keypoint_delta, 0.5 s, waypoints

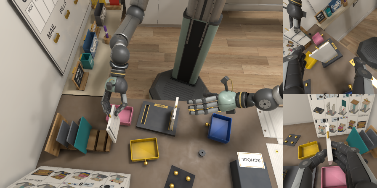R -139 675 315, -16 62 -77, -98 -4 18, 4, tips 0 -13 145, 23 10 146, 0 9 147, -23 9 147. L 223 675 360, -75 58 31, 62 46 64, 126, tips 0 76 145, 23 -74 147, 0 -74 147, -23 -74 147. Base. Camera 1661, -3 86 51, 100 3 0

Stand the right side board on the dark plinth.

R622517577477495499487496501t500524487i500488494m500486494r500485494 L500500500500500500500500500 B500500500
